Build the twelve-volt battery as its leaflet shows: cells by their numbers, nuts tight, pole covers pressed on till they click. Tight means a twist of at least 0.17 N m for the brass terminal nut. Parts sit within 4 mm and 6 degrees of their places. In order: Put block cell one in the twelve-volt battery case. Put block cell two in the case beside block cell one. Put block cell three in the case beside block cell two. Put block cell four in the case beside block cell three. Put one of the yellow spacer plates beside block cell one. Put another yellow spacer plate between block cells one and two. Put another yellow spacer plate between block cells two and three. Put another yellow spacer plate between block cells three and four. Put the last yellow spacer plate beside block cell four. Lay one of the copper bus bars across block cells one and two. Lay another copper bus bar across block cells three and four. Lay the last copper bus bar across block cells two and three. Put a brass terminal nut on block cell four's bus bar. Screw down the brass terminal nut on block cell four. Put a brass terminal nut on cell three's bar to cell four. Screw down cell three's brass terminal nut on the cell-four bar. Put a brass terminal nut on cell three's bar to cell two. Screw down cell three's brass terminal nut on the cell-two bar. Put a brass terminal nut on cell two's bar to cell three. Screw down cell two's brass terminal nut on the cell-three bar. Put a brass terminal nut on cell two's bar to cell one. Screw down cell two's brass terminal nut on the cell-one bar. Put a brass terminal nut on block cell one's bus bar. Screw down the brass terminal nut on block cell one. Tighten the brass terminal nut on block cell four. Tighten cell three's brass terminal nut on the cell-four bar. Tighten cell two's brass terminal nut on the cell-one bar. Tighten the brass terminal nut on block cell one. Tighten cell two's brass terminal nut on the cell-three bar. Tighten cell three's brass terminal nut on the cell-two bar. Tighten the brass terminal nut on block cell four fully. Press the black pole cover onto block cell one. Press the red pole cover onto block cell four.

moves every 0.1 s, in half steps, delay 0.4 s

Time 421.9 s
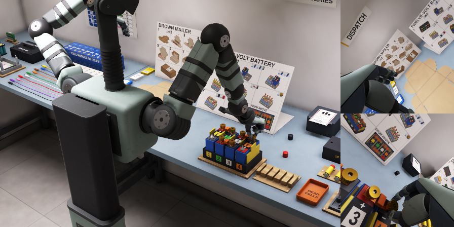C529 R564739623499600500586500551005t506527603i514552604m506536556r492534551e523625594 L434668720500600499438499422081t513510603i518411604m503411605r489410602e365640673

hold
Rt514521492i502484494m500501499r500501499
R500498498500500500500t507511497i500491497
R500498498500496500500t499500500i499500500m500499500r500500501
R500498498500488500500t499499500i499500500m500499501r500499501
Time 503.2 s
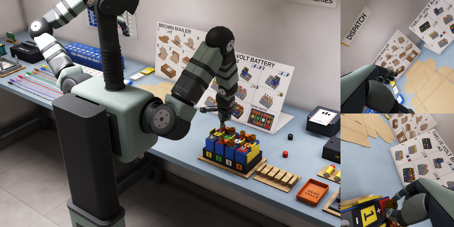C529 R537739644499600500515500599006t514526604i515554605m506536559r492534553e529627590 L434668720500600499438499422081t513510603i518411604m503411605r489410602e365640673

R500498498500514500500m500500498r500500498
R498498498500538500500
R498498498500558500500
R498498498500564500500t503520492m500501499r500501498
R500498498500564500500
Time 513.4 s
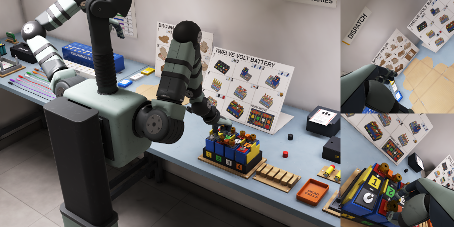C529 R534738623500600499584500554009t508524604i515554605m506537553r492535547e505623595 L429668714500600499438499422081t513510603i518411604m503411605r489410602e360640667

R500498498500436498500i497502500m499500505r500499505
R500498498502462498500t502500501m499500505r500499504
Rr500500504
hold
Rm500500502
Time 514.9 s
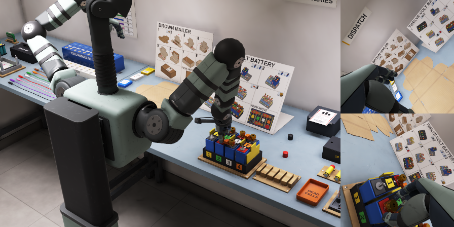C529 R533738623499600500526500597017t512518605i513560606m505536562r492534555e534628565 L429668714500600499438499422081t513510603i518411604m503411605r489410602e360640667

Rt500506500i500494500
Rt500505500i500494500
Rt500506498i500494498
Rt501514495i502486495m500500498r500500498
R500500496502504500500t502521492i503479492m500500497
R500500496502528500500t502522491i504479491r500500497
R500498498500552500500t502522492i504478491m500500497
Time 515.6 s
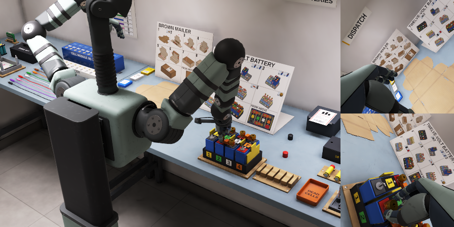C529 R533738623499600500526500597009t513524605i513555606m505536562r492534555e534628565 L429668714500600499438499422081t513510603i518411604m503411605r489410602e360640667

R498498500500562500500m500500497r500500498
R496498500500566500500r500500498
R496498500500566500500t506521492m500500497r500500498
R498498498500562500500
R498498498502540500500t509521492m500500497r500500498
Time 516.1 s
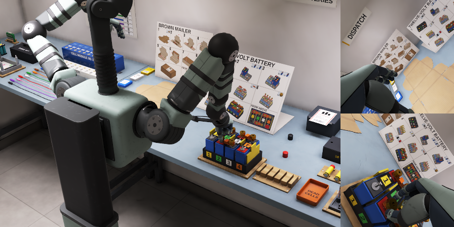C529 R534739622499600500555500584006t510526604i517553605m505536558r492534552e525624577 L429668714500600499438499422081t513510603i518411604m503411605r489410602e360640667

R500498498
R502498498500502500500t512520493m500501498r500500498
hold
R500498498t513521492r500501498
hold
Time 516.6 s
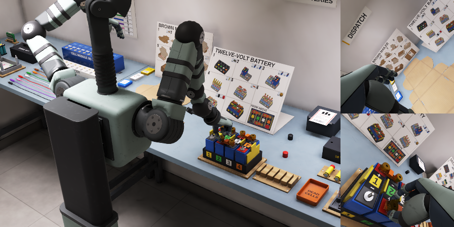C529 R534739622500600500584500554004t507527603i518552605m505536554r492534549e506623594 L429668714500600499438499422081t513510603i518411604m503411605r489410602e360640667

hold
Rt513521492r499501499
R500498500
hold
Rt513522491
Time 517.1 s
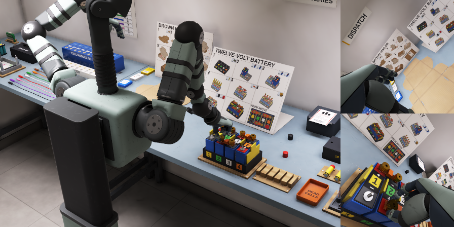C529 R534739622500600500584500554006t511526604i518552605m505537553r491536547e506623595 L429668714500600499438499422081t513510603i518411604m503411605r489410602e360640667

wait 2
R500498500500496500500t506512497i498488496
R500498500500492500500t499500500i500499500
R500498498500484500500t499500500i501500500
R500498498500474500500t500500499i501501500
R500498496502456500500t501500500
R502498496502440502500t501500500i500501500
R504500496500432500500t501496500i501505500
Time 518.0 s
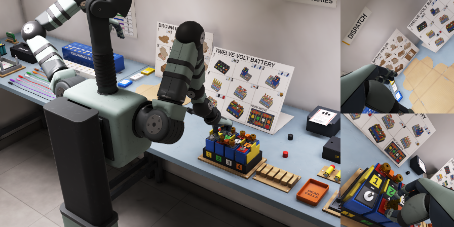C529 R534739623500600499581501558008t511524605i517553606m505537553r491536546e508623592 L429668714500600499438499422081t513510603i518411604m503411605r489410602e360640667

R504500496500426500500t501494500i498506500m500499504r500499504
R500498498500422500500i496505500m500499506r501497505
R498498498500434498500t501498500m500499506r501498506
R498500498500464498500i497501500m500500505r500499505
R498500498i498500500m500500504r500500504
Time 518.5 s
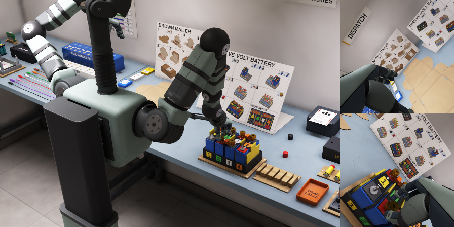C529 R534739623499600500544501590012t512522604i519556606m505537553r491536546e531627569 L429668714500600499438499422081t513510603i518411604m503411605r489410602e360640667

hold
Ri499500500
Rt500503500i499496500r500500501
Rt500505500i499494500
Ri500494500
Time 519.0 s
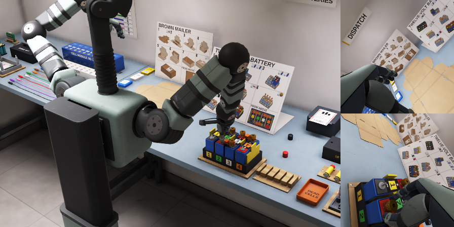C529 R533738623499600500508500600017t512518604i514560606m505536561r491534554e537630562 L429668714500600499438499422081t513510603i518411604m503411605r489410602e360640667

Rt500504500i500493500
Rt500504500i501493499
Rt500499500i500497499
Rt501507498i502490497m500500499r500500499
R500500496t502516495i503483494m500500497r500500498
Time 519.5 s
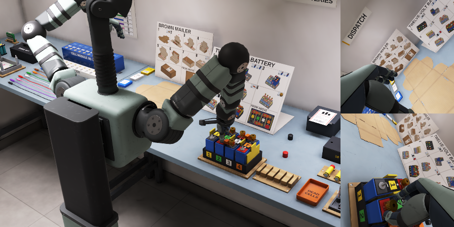C529 R533738623499600500509500600010t513523604i513555606m505536562r492534555e537630562 L429668714500600499438499422081t513510603i518411604m503411605r489410602e360640667

Rt502522492i504477490r500500497
Rm500500497
Rm500500497r500500498
Rt503520493r500500498
Rm500500497r500500498
Rr500500498
hold
Rm500500498r500501498
R500498496500512500500
R498498496500534500500
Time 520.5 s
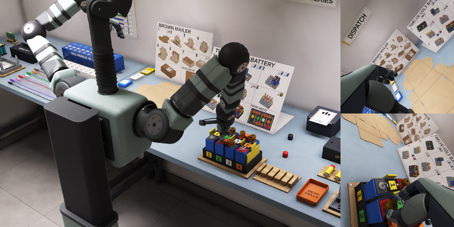C529 R534738623499600500509500600007t512525604i514552605m505536556r492534550e537630562 L429668714500600499438499422081t513510603i518411604m503411605r489410602e360640667

R498500496500552500500t504521493m500501498r500501498
R498500496500558500500
R500498496500560500500
R500498496500560500500t510521493r500501499
R500498496500550498500
R502498496500528498500t514521493
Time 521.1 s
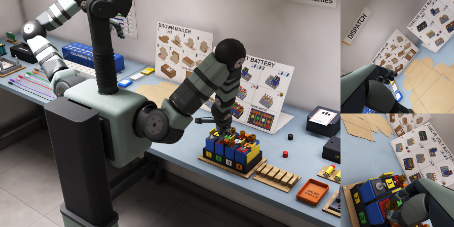C529 R533739623498600500535500594007t509525604i515552606m505537553r492535548e531626570 L429668714500600499438499422081t513510603i518411604m503411605r489410602e360640667

hold
Rt507520492i502479491
hold
R505498493500500498500t503511496i501488496
R505498489500496498500t494496501i501501500
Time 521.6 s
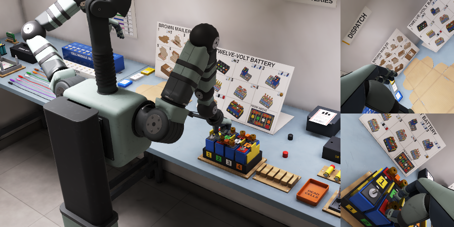C529 R533739623499600500568501573006t512526604i515551605m505537553r492536547e517623585 L428668715500600499438499422081t513510603i518411604m503411605r489410602e360640667

R501498486498488500500t492487504i500505501
R503498486498480500500t492486504i500506501
R503502486498466500500
R503504488500446500500t492485504i501503500e582526412
R505502486500434498500t490479504i501505500e582534404
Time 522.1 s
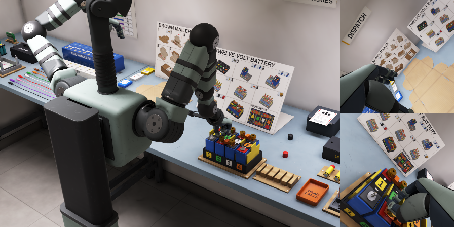C529 R533738624499600501567500575000t521538600i515547604m505537553r492536547e519623583 L429668715500600499438499422081t513510603i518411604m503411605r489410602e360640667

R507502485500446498500t488473504i500507500m500499504r500499504e554528431
R507504485498466498500t486470504i498506500m500498506
R507508487498482498500t485468504m500499508r500500505
R504502498t492488501r500499505
Rt501505500m500501504
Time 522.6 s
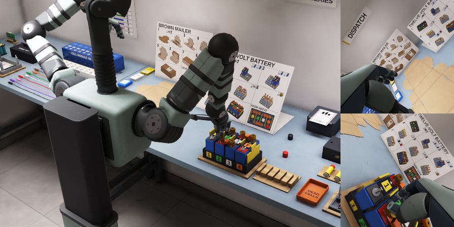C529 R533738624498600501535500594000t522537600i515553605m505537553r492536547e532627568 L429668714500600499438499422081t513510603i518411604m503411605r489410602e360640667

Rt504511500r500499503
Rt504510500r500499502
hold
Rt501502500i499499500
R500500496t501504500i500497500
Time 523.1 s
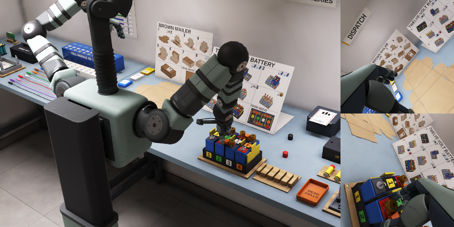C529 R534739622499600500520500598024t509511604i513560605m505536561r492534554e536629563 L429668714500600499438499422081t513510603i518411604m503411605r489410602e360640667

hold
Rt500504500i500496500
Rt500504500i500497500
Rt500504500i500496500
Rt500499500i500496500
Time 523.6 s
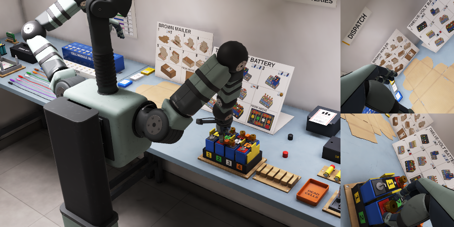C529 R533738623499600500520500598015t512520604i513558605m505536562r492533555e536629563 L429668714500600499438499422081t513510603i518411604m503411605r489410602e360640667

Rt500499500i500496500
R500498498500510500500t501507498i501495498
R500500496500534500500t502516496i502488496m500500498r500500498
R500500496500552500500t502517495i502487495m500500497
R498498498500558500500i502486495r500500497
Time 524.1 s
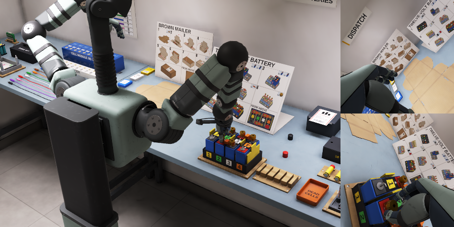C529 R533738622499600500520500598010t512523605i513555605m505536562r492533555e536629563 L429668714500600499438499422081t513510603i518411604m503411605r489410602e360640667

R498498498500560500500i502485495m500500497
R498498498500560500500t503512497i502487496m500500497r500500498
R498498498500550500500t503508498i500492497r500500498
R500498498502528500500t505508498m500500497r500500498
Ri500492498r500500498
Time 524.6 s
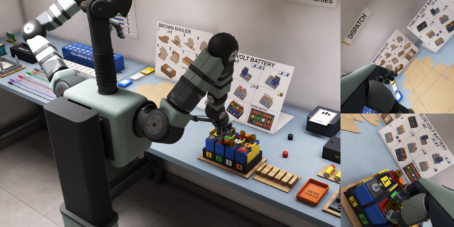C529 R534739622499600500550500587007t511525604i513553605m505537560r492534553e528625574 L429668714500600499438499422081t513510603i518411604m503411605r489410602e360640667

Rt506510497i501490497m500500498r500500498
Rt506513496i502488496m500500498r500501498
Rt505515495i502486495r500501498
Rt504513496i502488496
R500498496500496500500t501505499i500496499r500499500
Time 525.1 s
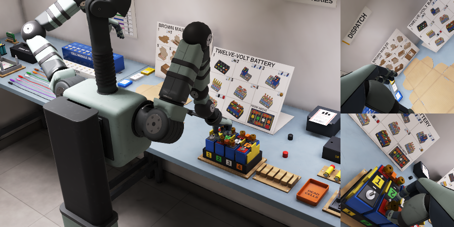C529 R534739622500600500576500565007t511525604i513553605m505537555r492534550e512623590 L429668714500600499438499422081t513510603i518411604m503411605r489410602e360640667

R500498496500492500500t500499500i500501500m500500501r500499501
R500498496500484500500
R500498498500476500500t500499500i500501500
R502500498500458500500t501499500
R502500498500440502500t500497500i500502500
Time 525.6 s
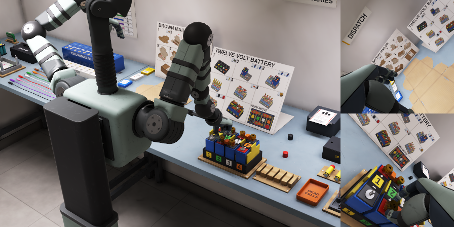C529 R534738622500600500575500567007t511525604i513553605m506537554r492534548e514623588 L429668714500600499438499422081t513510603i518411604m503411605r489410602e360640667

R502500496500430500500t500496500i500503500
R502498496500428500500t500497500i500502500
R500498498502442500500i500502500m500500503r500500502
R500498500502470498500t501499500m500500505r500500504
R500500498500492498500i500502500m500500505r500500505
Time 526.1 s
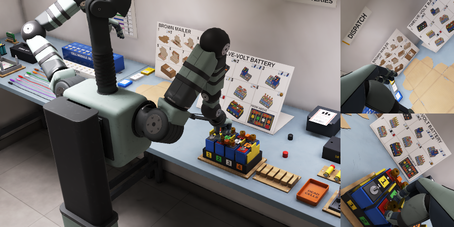C529 R533738623499600500551501586011t512522604i513555605m506537555r492534549e527625574 L429668714500600499438499422081t513510603i518411604m503411605r489410602e360640667

Rm500500505r500500504
R498498498
Rt501503500i500498500r500500502
R500500496t501504500i500497500
Ri499497500
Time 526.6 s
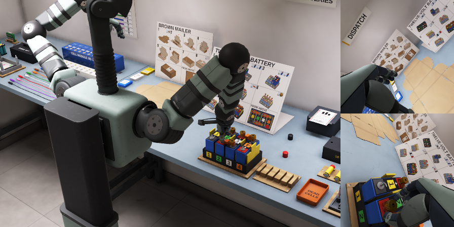C529 R534738623499600501513500599015t512519604i513559605m506537559r492533552e537630561 L429668714500600499438499422081t513510603i518411604m503411605r489410602e360640667

Rt500503500i499497500
Rt500503500i500496500
Ri500496500
Rt500498500i501496500
R500500498t501505499i501494499r500500499
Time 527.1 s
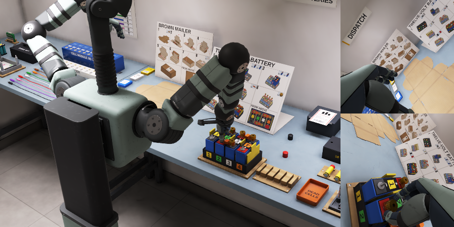C529 R533738622499600500514500599010t513523604i512556605m506536562r492533556e537630561 L429668714500600499438499422081t513510603i518411604m503411605r489410602e360640667

R500500498500512500500t501514496i502487495m500500498r500500498
R498500498500536500500t502521493i503480492m500500497r500500497
R498500496500556500500
R498500496500564500500t504521493m500500497r500500498
R500498496500566500500m500500497r500500498
R496498498500564500500t507519493i504481492r500500498
R496498500500566500500m500500497r500500498
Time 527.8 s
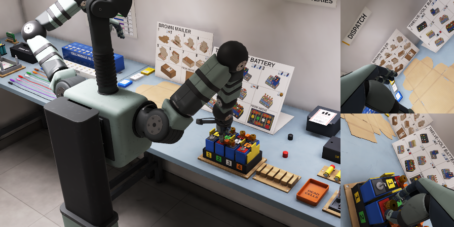C529 R533738623499600500525500597007t511525604i513553605m506537560r492533554e535629564 L429668714500600499438499422081t513510603i518411604m503411605r489410602e360640667

R494498501500566500500
R494498501500554500500t511518494i500481492m500500498r500500498
R496498500500528500500
Rt512518494i498480492m500501498r500501498
hold
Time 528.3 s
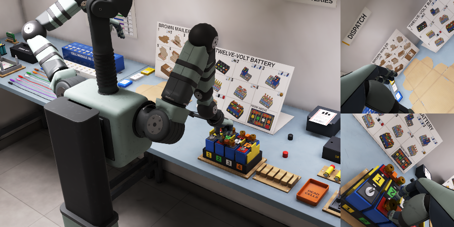C529 R534739622500600500576501566005t507527603i517552605m506537556r492533551e513623589 L429668714500600499438499422081t513510603i518411604m503411605r489410602e360640667

Rt513518493
Rt508511497i500488496
R498498498500498500500t500502500i501499500m500499501r500499501
R500498498500494500500t499500500i502500500
R500498498500486502500i501500500
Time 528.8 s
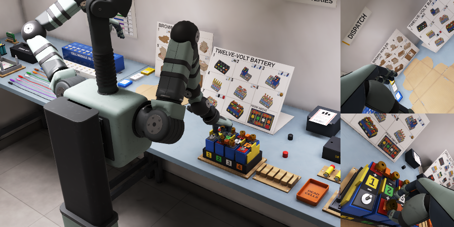C529 R534738622500600500589500545005t508527603i516552605m506538553r492534548e502624597 L429668714500600499438499422081t513510603i518411604m503411605r489410602e360640667

R500498498500472502500t500500499i501500499
R502496496500458500500t501499499i501500499
R502496496502458500500t501496500i502503500
R502496496502476500500t501496500i502504500
Rt500497500i501503500
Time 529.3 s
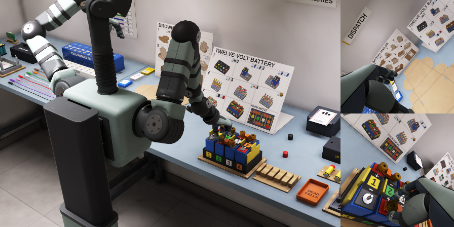C529 R533738622499600500585501553007t507525604i518554606m506537554r492533549e507623593 L429668714500600499438499422081t513510603i518411604m503411605r489410602e360640667

Rt502497500i497502500m500500503r500500502
R498500500t503497501i495501500m500500505r500500504
R500492498t504498501i496502500m500500505r500500504
R500472496i497501500m500500505r500500504
R503462494500494500500i498501500m500500504
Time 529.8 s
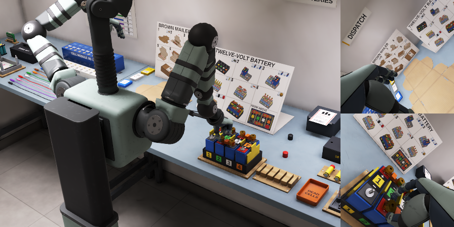C529 R534738622499600500571500571013t508521603i520558605m506537554r492533549e516622585 L429668714500600499438499422081t513510603i518411604m503411605r489410602e360640667

R511466489500480500500i498501500
R518482482500464500500t501500500r500501501
R528498475500448500500
R534508473500438500500
R532516473500438500500
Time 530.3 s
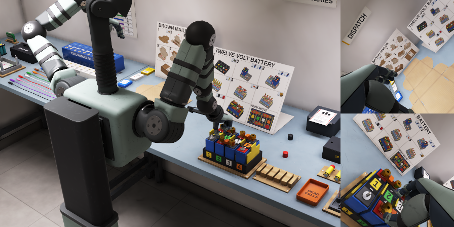C529 R534732622499600500568500573017t512519604i514560605m506536561r492533554e516618576 L429668714500600499438499422081t513510603i518411604m503411605r489410602e360640667

R526520478500444498500e556552431
R515526487500464498500e539542466
R503532494500484500500e528532499
R500524498
hold
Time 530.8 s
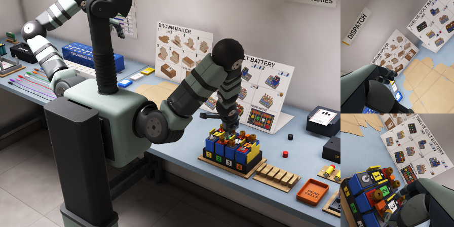C529 R541733616498600500525500597017t513519604i513560605m506536562r492534555e536628550 L430668714500600499438499422081t513510603i518411604m503411605r489410602e360640667

hold
hold
R498498496
Rt500504500i500496500
hold
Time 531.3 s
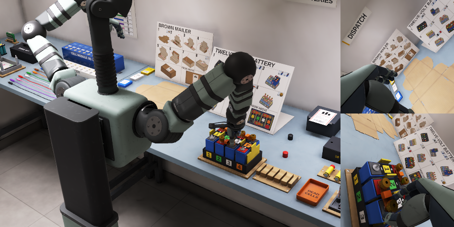C529 R542739616498600500513500599017t513519604i513560605m506536562r492534555e540633550 L429668714500600499438499422081t513510603i518411604m503411605r489410602e360640667

Rt500504500i500496500
Rt500504500i500495500
hold
Rt500503500i500497500
R500498498500504500500t501506499i501493498
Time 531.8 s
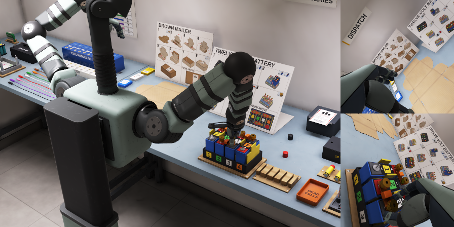C529 R542738615498600500514500599012t513522604i513557605m506536562r492534555e540633550 L429668714500600499438499422081t513510603i518411604m503411605r489410602e360640667

R500500496500526500500t501514496i502485495m500500498r500500498
R498500496500550500500t502521492i503479491m500500497
R498498498500562498500i503480492r500500498
R498498498500564498500t503520493i504479492m500500497r500500498
R498498498500564500500r500500498
R498498498500566500500m500500497r500500498
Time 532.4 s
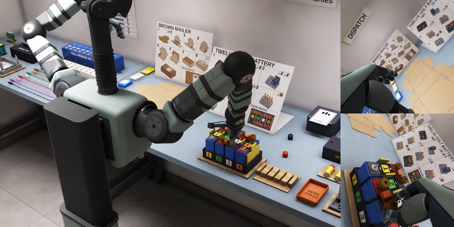C529 R542739615498600500527500596007t513525604i513554605m506536561r492534554e538631553 L429668714500600499438499422081t513510603i518411604m503411605r489410602e360640667

R498498498502566500500t507520493r500500498
R496498498502562500500
R498498498500540500500t511519493m500500497r500500498
hold
Rt515519493r500501498
